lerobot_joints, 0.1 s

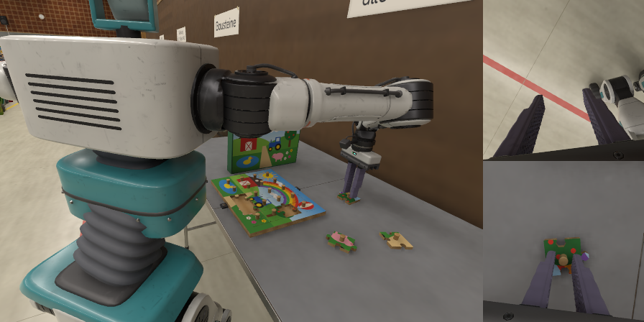R joints 92 62 -114 68 -81 70 -121, 496 -508 31, 1 0 -100, 82 57 1, 25. L joints 95 87 -96 132 90 -89 -142, 313 354 129, 0 0 -100, -12 -99 0, 58. Torso joints 324. Base. Camera -330 -347 458, 88 27 -40, 31 -95 4
{"right_j1.pos": 92.3, "right_j2.pos": 62.3, "right_j3.pos": -113.7, "right_j4.pos": 68.1, "right_j5.pos": -80.6, "right_j6.pos": 70.0, "right_j7.pos": -121.0, "right_grip.pos": 20, "left_j1.pos": 95.2, "left_j2.pos": 87.2, "left_j3.pos": -95.6, "left_j4.pos": 131.8, "left_j5.pos": 89.8, "left_j6.pos": -89.4, "left_j7.pos": -142.3, "left_grip.pos": 45, "t1.pos": 324.4, "forward.pos": 0.0, "left.pos": 0.0, "turn_left.pos": 0.0}

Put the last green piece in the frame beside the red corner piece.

{"right_j1.pos": 91.3, "right_j2.pos": 62.0, "right_j3.pos": -113.7, "right_j4.pos": 67.6, "right_j5.pos": -80.4, "right_j6.pos": 69.0, "right_j7.pos": -121.1, "right_grip.pos": 20, "left_j1.pos": 95.1, "left_j2.pos": 87.2, "left_j3.pos": -95.6, "left_j4.pos": 131.8, "left_j5.pos": 89.7, "left_j6.pos": -89.4, "left_j7.pos": -142.2, "left_grip.pos": 45, "t1.pos": 324.4, "forward.pos": -0.1, "left.pos": 0.0, "turn_left.pos": 0.0}
